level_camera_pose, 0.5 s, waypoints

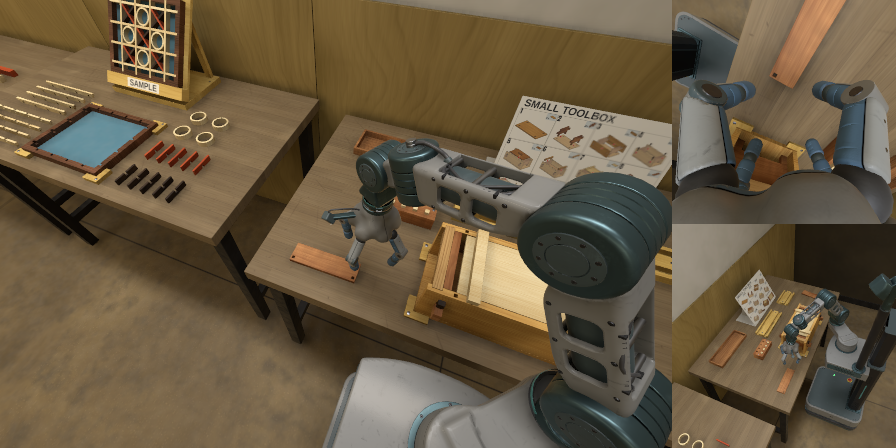R 81 609 375, 1 100 1, 61 -1 79, 103, tips 0 -61 157, 61 0 157, 0 61 157, -61 0 158. Base. Head 22 54. Camera 1544, 0 81 59, 100 0 0
R520652344501600501561499579103t500500500i500500500m500500500r500500500 B500500500 E500500

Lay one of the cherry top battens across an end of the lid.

R494668350500600501590500544104
